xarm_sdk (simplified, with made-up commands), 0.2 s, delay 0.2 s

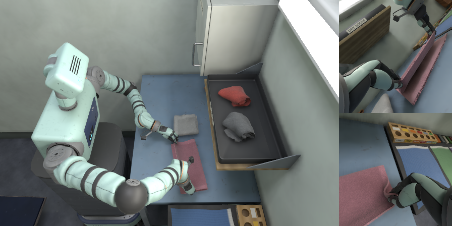R 518 -185 47, -12 44 -89, 53 -73 -43, 0, tips 13 31 104, 18 41 105, 3 38 105. L 468 55 49, 52 -19 -83, -78 28 -56, 0, tips 13 -35 105, 18 -42 106, 2 -39 106. Base. Camera 464 -589 1072, -2 63 -77, 100 0 -2
right.set_servo_cartesian([517.8, -184.6, 47.2, -154.0, -8.5, 32.1])
right.set_gripper_position(0)
right.move_thumb(12.8, 30.9, 104.1)
right.move_index(17.9, 40.5, 105.0)
right.move_middle(2.9, 38.1, 105.5)
left.set_servo_cartesian([467.6, 54.7, 49.3, -146.1, 0.1, -109.9])
left.set_gripper_position(0)
left.move_thumb(13.3, -35.0, 105.2)
left.move_index(18.2, -42.0, 105.5)
left.move_middle(2.0, -38.6, 105.7)
base.move(0.0, 0.0, 0.0)

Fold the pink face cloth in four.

right.set_servo_cartesian([515.7, -185.0, 45.7, -153.7, -8.0, 32.0])
right.move_thumb(15.7, 56.6, 91.9)
right.move_index(15.8, 22.5, 95.5)
right.move_middle(4.7, 29.0, 99.8)
left.set_servo_cartesian([466.1, 55.0, 48.0, -146.0, 0.1, -109.9])
left.move_thumb(15.9, -64.7, 90.1)
left.move_index(15.3, -22.7, 95.7)
left.move_middle(5.0, -29.1, 99.9)
base.move(-0.1, 0.0, 0.0)
